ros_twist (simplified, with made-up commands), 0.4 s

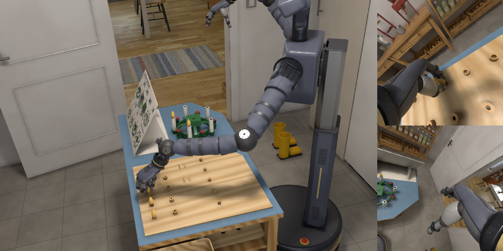R 481 -167 481, 0 0 -100, 100 0 0, 96, tips 15 -12 123, 21 106 124, 4 106 125, -13 107 122, -28 104 102. L 554 651 38, 0 0 -100, -80 -60 0, 10, tips 15 -34 124, 24 -58 125, 7 -60 125, -10 -40 63, -21 -40 56. Base. Camera -154 1746 1161, 35 -77 -54, -93 -36 -8

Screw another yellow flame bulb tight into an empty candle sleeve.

right_twist: {linear: {x: 0.000, y: 0.000, z: 0.000}, angular: {x: 0.00, y: 0.00, z: 0.00}}
right_gripper: {position: 0.096}
right_thumb: {thumb_x: 0.000, thumb_y: 0.000, thumb_z: 0.000}
right_index: {index_x: 0.000, index_y: 0.000, index_z: 0.000}
right_middle: {middle_x: 0.000, middle_y: 0.000, middle_z: 0.000}
right_ring: {ring_x: 0.000, ring_y: 0.000, ring_z: 0.000}
right_little: {little_x: 0.000, little_y: 0.000, little_z: 0.000}
left_twist: {linear: {x: 0.000, y: 0.000, z: 0.009}, angular: {x: 0.00, y: 0.00, z: 0.00}}
left_gripper: {position: 0.000}
left_thumb: {thumb_x: 0.000, thumb_y: 0.000, thumb_z: 0.000}
left_index: {index_x: 0.000, index_y: 0.000, index_z: 0.000}
left_middle: {middle_x: -0.001, middle_y: 0.001, middle_z: 0.001}
left_ring: {ring_x: 0.000, ring_y: 0.000, ring_z: -0.008}
left_little: {little_x: -0.002, little_y: -0.002, little_z: -0.007}
cmd_vel: {linear: {x: 0.000, y: 0.000}, angular: {z: 0.000}}
